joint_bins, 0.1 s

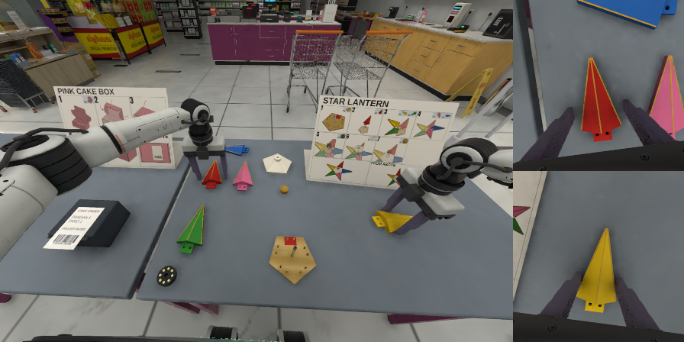R joints 106 70 -124 100 -88 70 -67, 428 -407 14, 0 0 -100, -99 -11 0, 62. L joints 80 25 -87 61 -97 85 -138, 587 192 13, 0 0 -100, 9 -100 0, 90. Torso joints 326. Base. Camera 151 4 497, 70 3 -72, 4 -100 0

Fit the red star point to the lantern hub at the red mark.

128 128 128 128 128 128 128 114 128 128 128 128 128 128 128 114 128 128 128 128
